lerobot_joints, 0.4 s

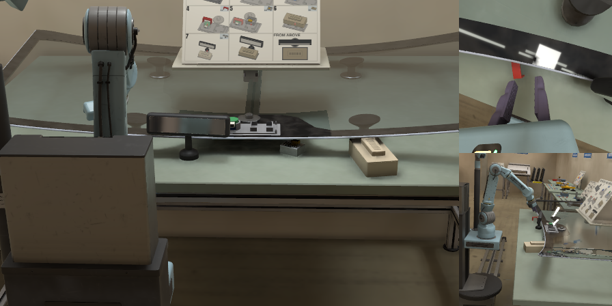R joints 36 3 45 125 11 30 134, 476 86 952, 43 24 -87, 52 -86 2, 31. Torso joints 372. Base. Camera -1383 -354 1632, 92 6 -38, 6 -100 -1
{"j1.pos": 36.3, "j2.pos": 3.4, "j3.pos": 44.8, "j4.pos": 125.3, "j5.pos": 11.1, "j6.pos": 29.8, "j7.pos": 133.9, "grip.pos": 42, "t1.pos": 372.2, "forward.pos": 0.0, "left.pos": 0.0, "turn_left.pos": 0.0}

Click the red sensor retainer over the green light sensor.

{"j1.pos": 25.3, "j2.pos": 4.4, "j3.pos": 41.6, "j4.pos": 129.9, "j5.pos": -0.9, "j6.pos": 19.8, "j7.pos": 161.7, "grip.pos": 42, "t1.pos": 372.2, "forward.pos": 0.0, "left.pos": 0.2, "turn_left.pos": 0.0}
